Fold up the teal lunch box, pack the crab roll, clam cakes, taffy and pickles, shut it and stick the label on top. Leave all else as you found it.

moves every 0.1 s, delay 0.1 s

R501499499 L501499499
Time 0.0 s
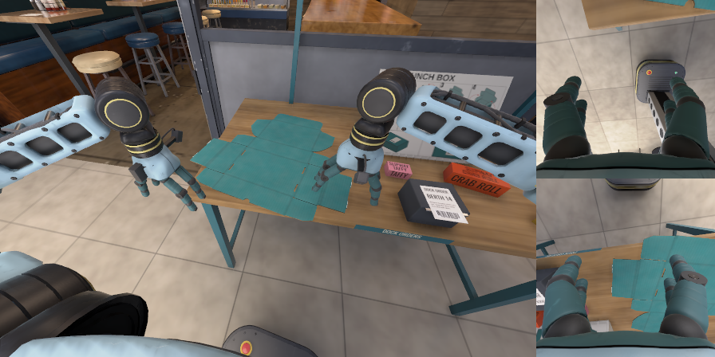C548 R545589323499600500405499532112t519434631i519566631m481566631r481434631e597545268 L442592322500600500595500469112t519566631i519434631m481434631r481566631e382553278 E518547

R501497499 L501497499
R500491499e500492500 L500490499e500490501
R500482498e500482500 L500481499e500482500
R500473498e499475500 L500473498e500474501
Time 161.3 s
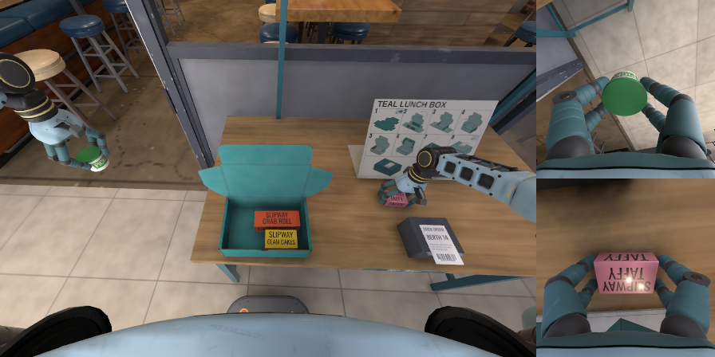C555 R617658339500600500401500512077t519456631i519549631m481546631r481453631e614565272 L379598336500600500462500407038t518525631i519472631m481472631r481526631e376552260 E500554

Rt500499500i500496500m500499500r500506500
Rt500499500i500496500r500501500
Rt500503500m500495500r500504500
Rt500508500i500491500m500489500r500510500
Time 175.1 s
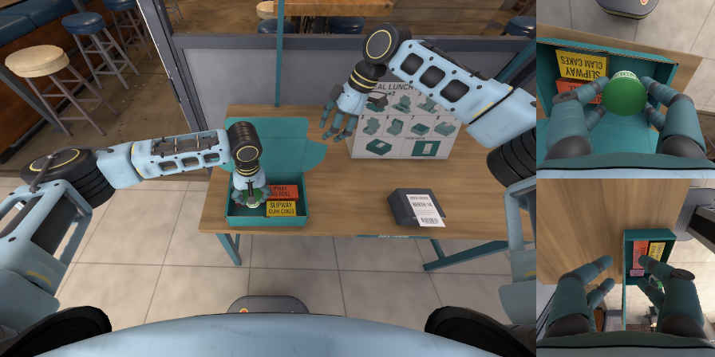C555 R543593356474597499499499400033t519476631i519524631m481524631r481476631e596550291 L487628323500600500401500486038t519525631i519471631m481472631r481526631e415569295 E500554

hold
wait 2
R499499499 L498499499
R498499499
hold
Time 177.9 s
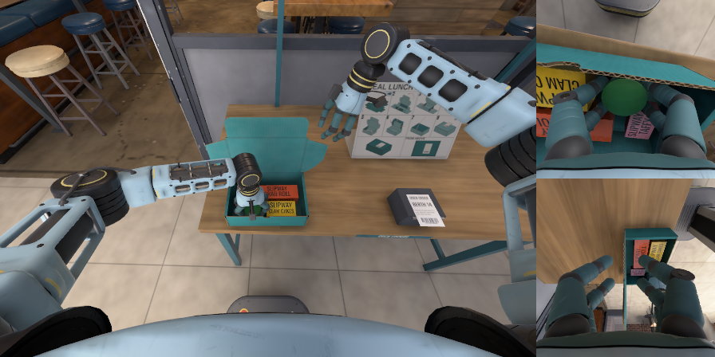C555 R542593357474597499498499400033t519476631i519524631m481524631r481476631e595550291 L485653324500600500401500486040t519526631i519470631m481470631r481526631e418579292 E500554

L499490499t500510500i500492500m500492500r500509500e500493503
L499481499t500510500m500492500r500509500
L500472499t500506500i500497500m500495500r500506500
L500465499t500501500m500501500
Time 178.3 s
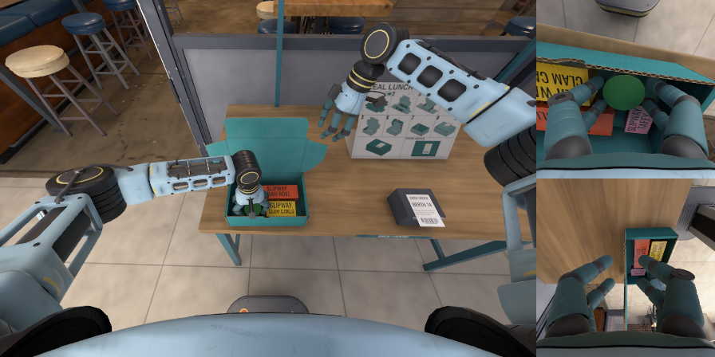C555 R542593357474597499498499400033t519476631i519524631m481524631r481476631e595550291 L485649324500600500401500486056t519536631i519463631m481463631r481534631e417578293 E500554

L497454500500503500500i500502500m500502500
L491443501500506499500
L479436503501516498500
L468434506501526496500
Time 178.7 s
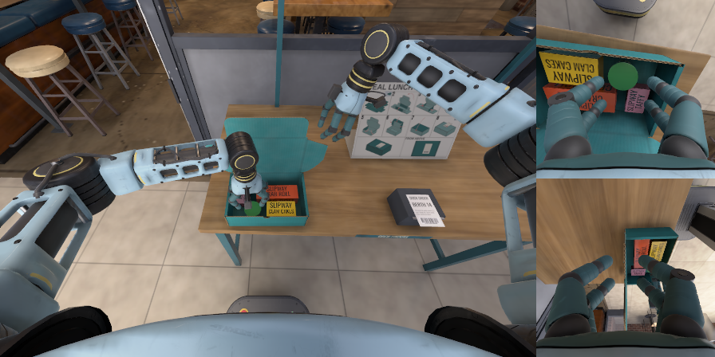C555 R542593357474597499498499400033t519476631i519524631m481524631r481476631e595550291 L484633324501600501400501490055t519536631i519464631m481464631r481536631e414572294 E500554

L460434508502533495500
L456435509502536495500e464468484
L455435510502537495500
L455436512501538495500
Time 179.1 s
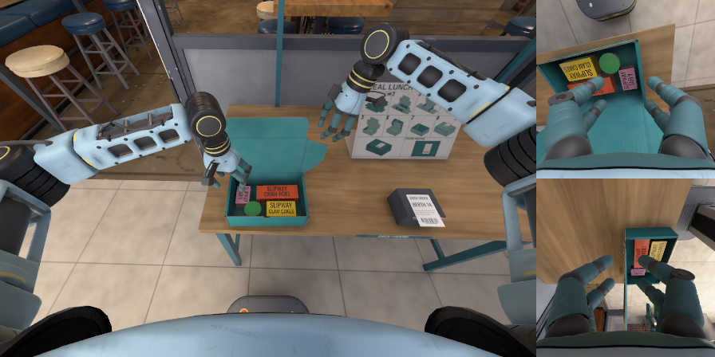C555 R542593357474597499498499400033t519476631i519524631m481524631r481476631e595550292 L471611327507600502404506527055t519536631i519464631m481464631r481536631e402562290 E500554

L455438517502538495500
L456440524503538495500
L457444531505539495500
L461452537506540495500
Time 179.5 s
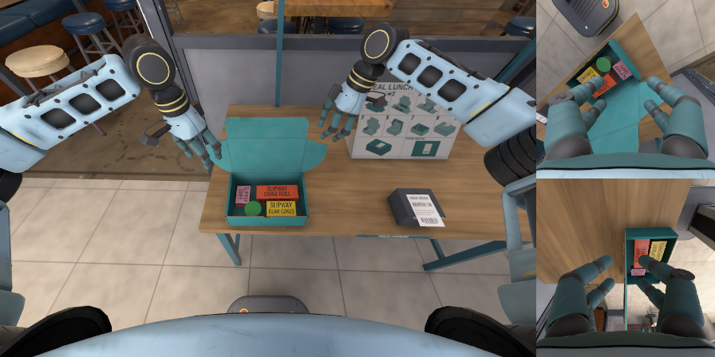C555 R542593357474597499498499400033t519476631i519524631m481524631r481476631e595550292 L456590334514599500426510566055t519536631i519464631m481464631r481536631e393554284 E500554

L472470540507541494500
L485491541508541494500
L501515538508539494500e519503516
L513532532508535495500
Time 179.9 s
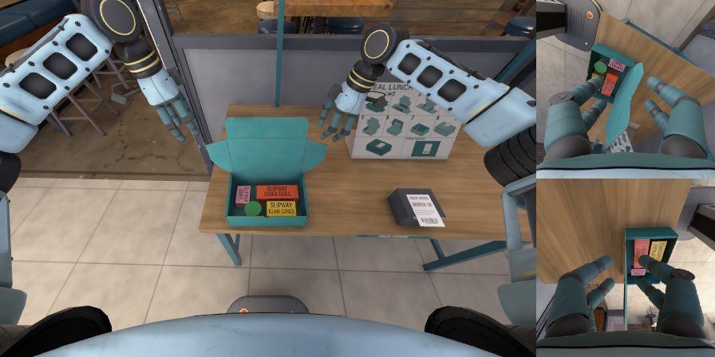C555 R542593357474597500498499400033t519476631i519524631m481524631r481476631e595550292 L447581348521598499466508594055t519536631i519464631m481464631r481536631e395550286 E500554

L517536525507528496500
L516531517506520497500
L510519509504512498500
L505510503
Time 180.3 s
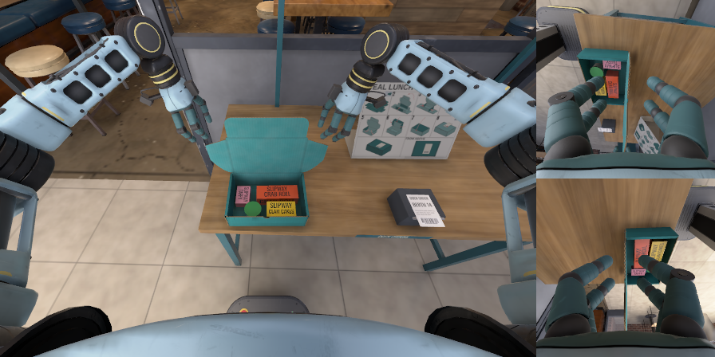C555 R542593357474597499498499400033t519476631i519524631m481524631r481476631e595550291 L452591356526597498497503600055t519536631i519465631m481464631r481536631e402554290 E500554

hold
L500501499501500500500
hold
hold
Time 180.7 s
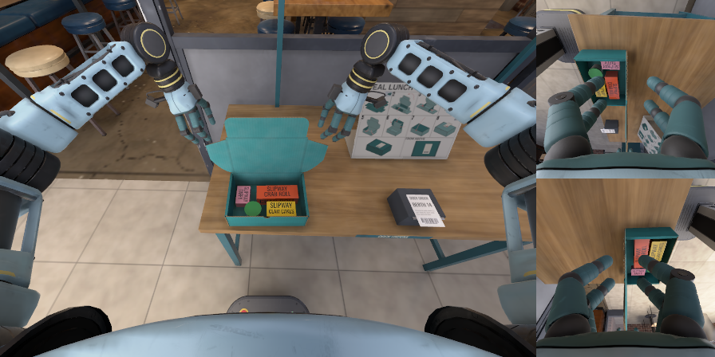C555 R542593357474597499498499400033t519476631i519524631m481524631r481476631e595550291 L453593357526597499500501600055t519536631i519465631m481464631r481536631e403555291 E500554

L500499499
hold
L501498499
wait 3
R496514498t500505500i500494500m500495500r500506500 L504514498500499500500t500495500i500505500m500505500r500495500
